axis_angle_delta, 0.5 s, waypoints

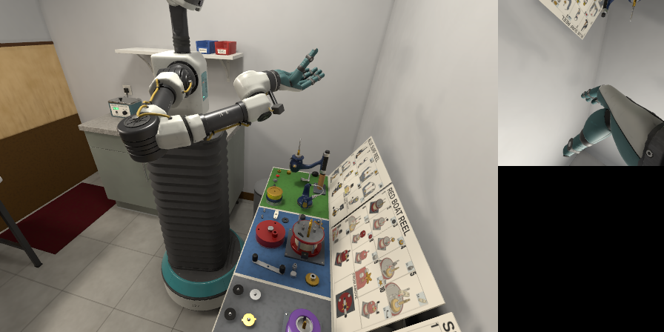R 478 -248 621, 75 16 64, 37 70 -61, 96, tips 15 -12 123, 21 106 124, 4 106 125, -13 107 122, -28 104 102. Base. Camera 334 -1015 712, -6 86 -51, 100 8 2

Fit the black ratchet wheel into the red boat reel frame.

position: 3.0 -11.9 -10.9; rotation: 0.91 0.24 -0.34 51.3; ring: 0.0 0.0 0.0
base: 0.0 0.0 0.0
